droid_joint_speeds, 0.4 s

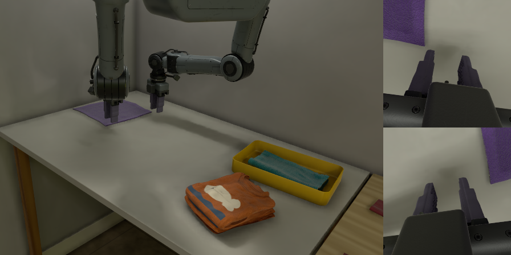R joints 3 1 -16 85 -13 -85 -67, 437 -130 57, 4 0 -100, 99 10 4, 34. L joints 4 -1 -25 83 7 -85 -65, 428 85 57, 4 1 -100, -99 -11 -4, 36. Torso joints 608. Base. Camera -808 628 612, 73 -56 -40, -59 -81 6

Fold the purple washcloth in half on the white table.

[0.49, -0.04, 0.09, -0.70, -0.10, 0.31, -0.17, 0.64, 0.28, -0.11, 0.00, -0.48, 0.05, 0.24, 0.13, 0.61, 0.000, 0.000, 0.000, 0.000]
